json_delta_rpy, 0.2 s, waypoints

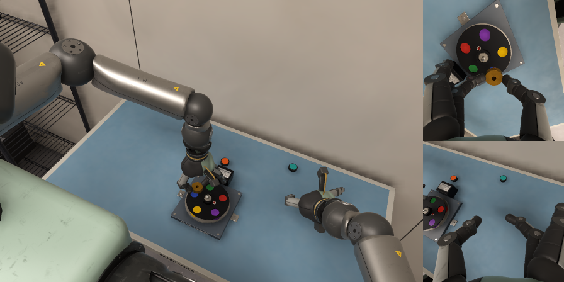R 566 -345 163, 60 31 -73, 46 -89 -1, 44, tips 0 -32 145, 23 102 130, 0 30 147, -23 102 129. L 503 -49 110, 0 0 -100, -82 58 0, 27, tips 0 24 145, 23 -78 145, 0 -21 146, -23 -83 143. Base. Camera 13 -297 929, 61 26 -75, 43 -90 4

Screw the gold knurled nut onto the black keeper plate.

{"right": {"position": {"x": 0.2, "y": 0.1, "z": 0.3}, "thumb": {"thumb_x": 0.0, "thumb_y": 0.1, "thumb_z": 0.1}, "index": {"index_x": 0.0, "index_y": 0.6, "index_z": -0.6}, "middle": {"middle_x": 0.0, "middle_y": -0.1, "middle_z": 0.1}, "ring": {"ring_x": 0.0, "ring_y": 0.6, "ring_z": -0.6}}, "left": {"position": {"x": 8.5, "y": -28.6, "z": -11.0}, "rotation": {"roll": -0.5, "pitch": -0.4, "yaw": -6.0}, "grip": 0.10, "thumb": {"thumb_x": 0.0, "thumb_y": -11.9, "thumb_z": -3.2}, "index": {"index_x": 0.0, "index_y": 0.1, "index_z": 0.1}, "middle": {"middle_x": 0.0, "middle_y": 17.6, "middle_z": -6.4}, "ring": {"ring_x": 0.0, "ring_y": 0.4, "ring_z": 0.2}}, "base": {"forward": 0.0, "left": 0.2, "turn_left": 0.0}}
